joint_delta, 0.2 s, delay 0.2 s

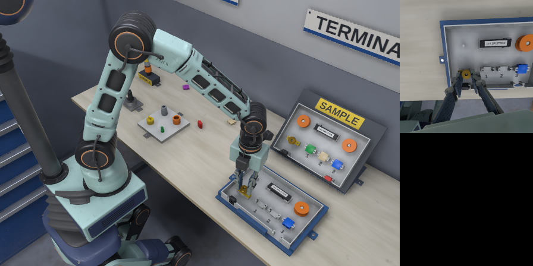R joints 39 20 -10 114 5 47 -65, 321 -317 61, 0 0 -100, 23 -97 0, 24. Torso joints 252. Base. Camera -221 -679 905, 50 52 -69, 71 -70 -1

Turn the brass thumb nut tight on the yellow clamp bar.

R414507399501548503972476 B500500500
